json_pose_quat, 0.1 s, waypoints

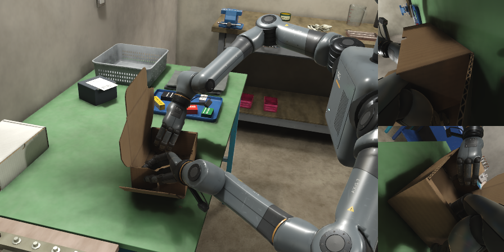R 614 -69 888, 35 1 -94, -2 100 0, 25, tips 17 31 122, 26 74 124, 6 71 124, -15 70 120. L 614 145 907, 88 2 -47, -2 100 0, 0, tips 15 -38 123, 24 -52 124, 6 -52 123, -13 -51 121. Base. Camera 381 963 1548, 14 -86 -49, -98 -18 5
{"right": {"position": [0.614, -0.069, 0.888], "rotation": [0.176, -0.012, 0.984, 0.002], "gripper": 0.025, "thumb": [0.017, 0.031, 0.122], "index": [0.026, 0.074, 0.124], "middle": [0.006, 0.071, 0.124], "ring": [-0.015, 0.070, 0.120]}, "left": {"position": [0.614, 0.145, 0.907], "rotation": [0.517, -0.008, 0.856, 0.004], "gripper": 0.000, "thumb": [0.015, -0.038, 0.123], "index": [0.024, -0.052, 0.124], "middle": [0.006, -0.052, 0.123], "ring": [-0.013, -0.051, 0.121]}, "base": [0.000, 0.000, 0.000]}

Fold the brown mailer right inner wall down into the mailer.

{"right": {"position": [0.615, -0.072, 0.884], "rotation": [0.173, -0.010, 0.985, -0.001], "gripper": 0.009, "thumb": [0.018, 0.040, 0.120], "index": [0.026, 0.069, 0.123], "middle": [0.006, 0.063, 0.123]}, "left": {"position": [0.616, 0.148, 0.899], "rotation": [0.515, -0.004, 0.857, 0.002], "thumb": [0.019, -0.055, 0.117], "index": [0.023, -0.040, 0.119], "middle": [0.006, -0.050, 0.123], "ring": [-0.013, -0.049, 0.120]}}
